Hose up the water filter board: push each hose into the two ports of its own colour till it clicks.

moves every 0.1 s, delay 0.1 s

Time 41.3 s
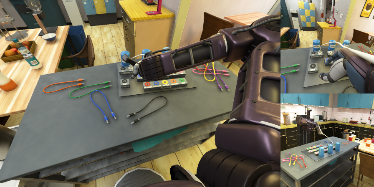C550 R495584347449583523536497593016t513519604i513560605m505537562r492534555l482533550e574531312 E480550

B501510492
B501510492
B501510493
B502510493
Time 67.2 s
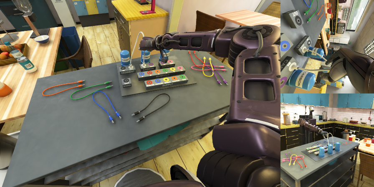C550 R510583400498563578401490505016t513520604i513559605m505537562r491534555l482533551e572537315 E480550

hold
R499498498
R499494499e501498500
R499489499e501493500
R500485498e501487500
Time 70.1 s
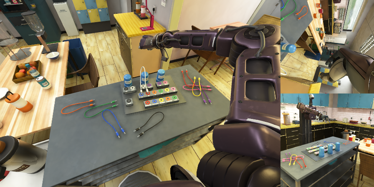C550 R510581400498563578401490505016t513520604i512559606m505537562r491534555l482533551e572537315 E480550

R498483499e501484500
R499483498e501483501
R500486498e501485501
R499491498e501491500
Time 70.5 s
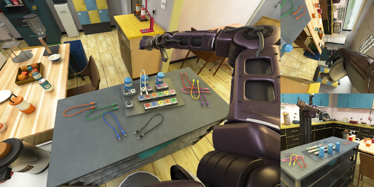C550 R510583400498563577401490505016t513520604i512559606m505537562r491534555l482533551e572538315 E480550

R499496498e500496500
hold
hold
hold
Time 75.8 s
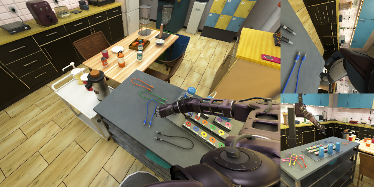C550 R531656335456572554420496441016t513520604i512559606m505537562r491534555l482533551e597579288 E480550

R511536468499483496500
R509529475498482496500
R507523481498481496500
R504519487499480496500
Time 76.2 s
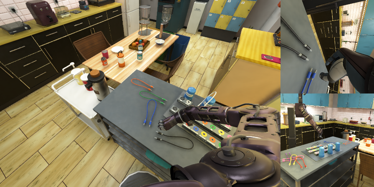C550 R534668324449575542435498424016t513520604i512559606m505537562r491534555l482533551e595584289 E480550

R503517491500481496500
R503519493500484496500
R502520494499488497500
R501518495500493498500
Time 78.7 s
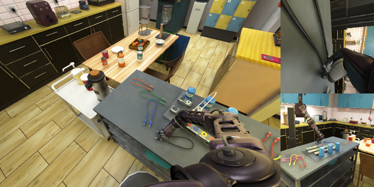C550 R536688319440576525462500408012t512522604i513556606m505537563r491534556l482533550e579600293 E480550

Rt500505500i500495500
hold
R500500500
Rt500504500i501493499
R499500501t500503500i501493499
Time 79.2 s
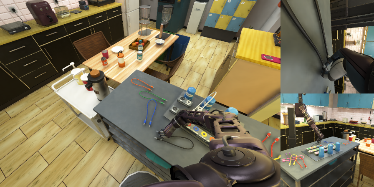C550 R536688319440576525462500408007t512526604i513554606m505537563r491534556l482533550e579600293 E480550

R499497500t500503500
R499492500
R498486500t501510497i501490497m500500498r500500498l501500498
R498484500t502511496i502490496m500500497
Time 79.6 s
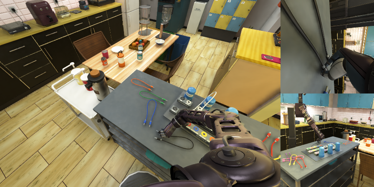C550 R536687319440576525462500408005t512526605i513550606m505537563r491534556l482533550e580599293 E480550

R498489499t501509497i501493497r500500497
R499495499t501510497i502491497m500500497l501500498
Rm500500497r500500498
Rr500500498l500500498
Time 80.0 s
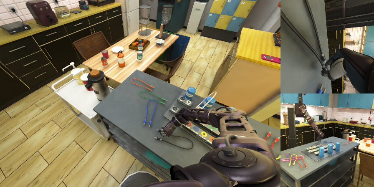C550 R536682319440576525462500408003t513528604i513550605m505537560r491534553l483533548e583595293 E480550

Rt500511497i501488496m500500497r500500498l500500498
Rt501513496i501487495r500500498
Ri502486495m500500497r500500498l500500498
Rr500500498
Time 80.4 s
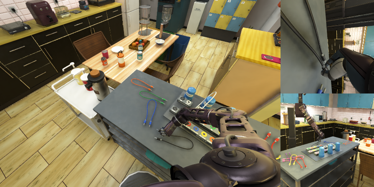C550 R536682319440576525462500408003t512528604i513549605m505537556r492534551l482533546e584595293 E480550

R499497500m500500498r500501498l500501498
R500486502
R501474503500501499500e515478503
R500471502498506496500m500501499r500501499l500501499
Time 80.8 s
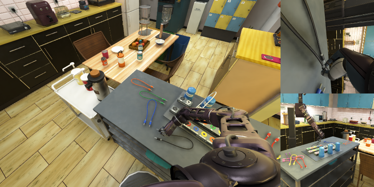C550 R536680320440576525461500408003t512528604i514549605m506537554r492534548l482534544e585594293 E480550

R500474502496512492500
R499477502495515490500
R499478502494516490500
R499478502493516491500
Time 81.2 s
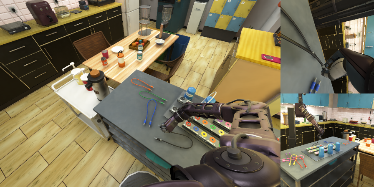C550 R537669321452583529448501414003t512528604i514549605m506538553r492535548l482535543e592583293 E480550

R499478502493516491500
R499479502492515492500
R499479503491515492500t503514496i502487496r500501499
R499478504491516492500
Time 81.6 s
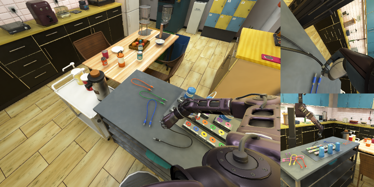C550 R538661322470591529430500428003t512528604i514549605m506538553r492535548l482535543e597574292 E480550

R499479503491516492500
R499479503490516493500
R500479503490516494500
R500479504490516495500
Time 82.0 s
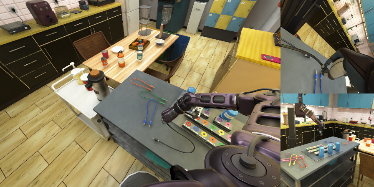C550 R538652324487597522416500446003t513529604i515550606m506538553r492536547l482535543e599569292 E480550

R500480504489516495500
R500479504489515495500
R500479504489515496500
R501480504489516497500
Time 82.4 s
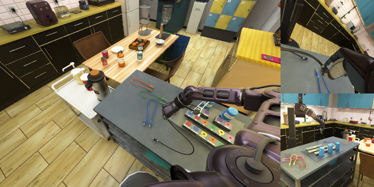C550 R539643325497600508406500467003t513529604i515550606m506538553r492536547l482535543e600565291 E480550

R501480504488516498500
R501479505488516498500
R501480505488515499500
R502480506488515500500
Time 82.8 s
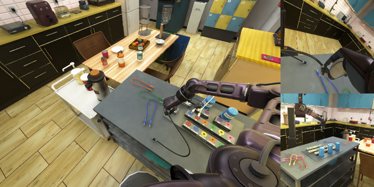C550 R540634327501599489400500493003t513529604i515550606m506538553r492536547l482535543e601562290 E480550

R502480506488516500500
R503481506489516500500
R503481506489516501500
R503481506489515502500
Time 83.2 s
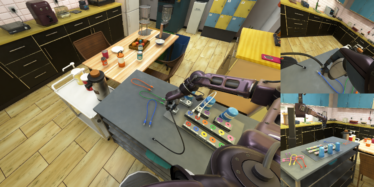C550 R542625329496596473401500516003t513529604i515550606m506538553r492536547l482535543e602560289 E480550

R504481507489515503500
R505482508489516504500t503512496i501485494
R506483509489516504500
R507484511489515505500
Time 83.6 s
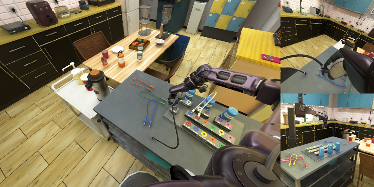C550 R543618332485591461407500536003t513529604i514550606m506538553r492536547l482535543e603559288 E480550

R507487513490515505500i502487495
R509491515490516506500
R510495516490516507500
R511499516491515507500
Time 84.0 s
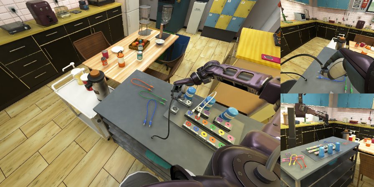C550 R546612337468583453417500556003t515528605i513549606m506538553r492536547l482535543e603558287 E480550

R511501517491516507500
R511501517492516508500
R511501516493515508500
R511500516493515509500t500513495
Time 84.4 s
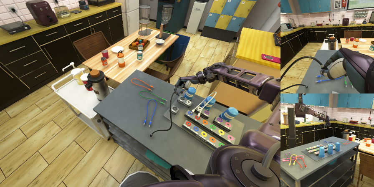C550 R551612345446570454435500576003t515528605i514549606m506538553r492536547l482535543e602560288 E480550

R511500516493516509500
R510501516494516510500
R510501516495516510500
R511501516495516510500
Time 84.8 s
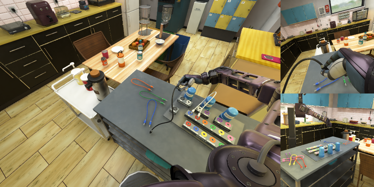C550 R555612352429559460451500587003t514528604i514549606m506538553r492536547l482535543e602562289 E480550

R511501515495516510500
R510501515497516509500
R510500516498517508500
R511500517499518505500
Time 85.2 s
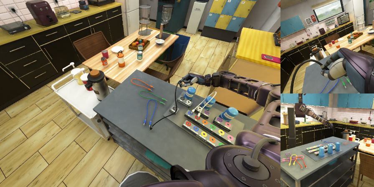C550 R560612359414545476473500596003t513528604i514549606m506538553r492536547l482535543e601564289 E480550

R512500518500519502500t503515495i502486494
R512503518500520500500t503513496i502487495
R511507517500520500500t503516495i502484494
R508513514500520500500t504519493i503482492
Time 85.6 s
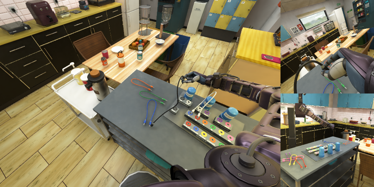C550 R565613368409541500500500600003t513528604i514549605m506538553r492536547l482535543e602564287 E480550

R506517511500520500500t504522492i504479491
R503521507500520500500t505524490i505477489
R501524503500519500500t505526488i505475487e499507499
R500527500500516500500t505527487i506474486
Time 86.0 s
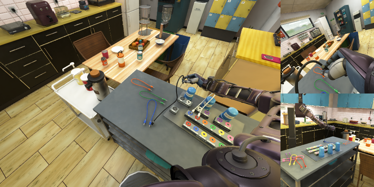C550 R569620374412540526528499596002t513528604i513549605m506538553r492536547l482535543e603567285 E480550

R500530500500512499500
R500537497500507499500
R500541493500503500500
R499543483
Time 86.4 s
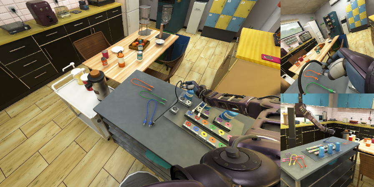C550 R570636374419541541545500589002t513529604i513549605m506538553r492536547l482535543e599576287 E480550

R499544475
R500546473
R500546477
R499541486
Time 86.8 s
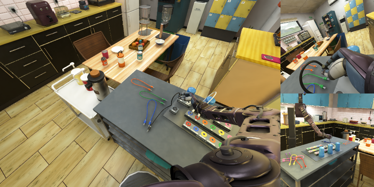C550 R570653366419541541545500589002t513529604i513549605m506538553r492536547l482535543e596585286 E480550

R499535493
R499524498
R498516499
hold
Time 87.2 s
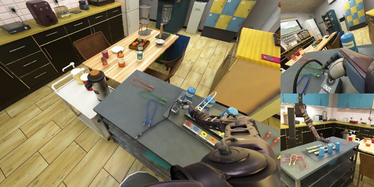C550 R570668362418541541545500589002t513529604i513549605m506538553r492536547l482535543e587598286 E480550

R499501499
Rt503519492i504480491l500501500
Rt502512496i502487495
hold
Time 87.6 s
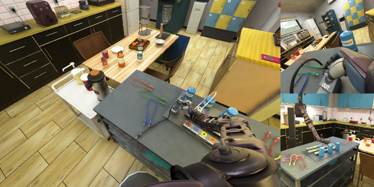C550 R570670362419541541545500589002t513529604i513549605m506538553r492536547l482535543e585600287 E480550

hold
hold
R496501500
R493503501
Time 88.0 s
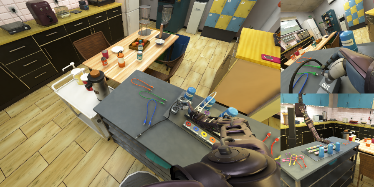C550 R570670362419541541545500589003t513528604i513549605m506538553r492536547l481536543e585600287 E480550

R492504501
R492504501
hold
hold
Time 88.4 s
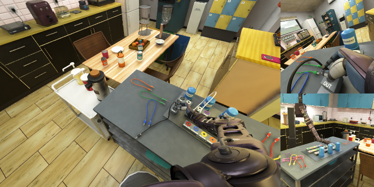C550 R567672363419541541545500589003t513528604i513549605m506538553r492536547l481536543e583602287 E480550

R499499499
hold
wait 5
R499501499
R499502499
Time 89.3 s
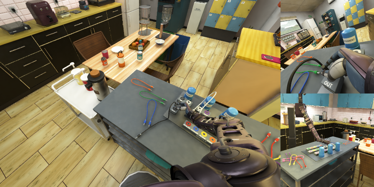C550 R567672363419541541545500589003t513528604i513549605m506538553r492536547l481536543e582602287 E480550

R499503499
R500503499
R500503499
R500502499500500499500
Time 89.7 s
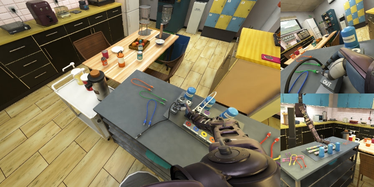C550 R567674363419541541545500589003t513528604i513549605m506538553r492536547l481536543e580604288 E480550

R500501499497500495500
R501500499495500491500
R501499499494500490500
R501499498493500489500
